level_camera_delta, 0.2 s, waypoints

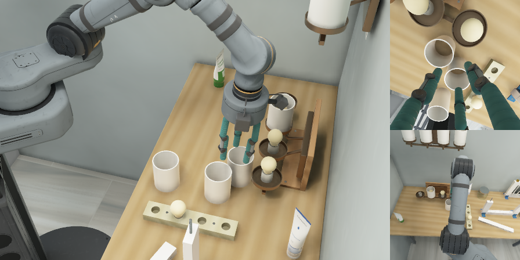R 97 857 802, -7 100 3, 79 7 -61, 50. Camera 1010, 0 70 72, 100 0 0

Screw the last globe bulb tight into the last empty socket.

R456516469506447501503
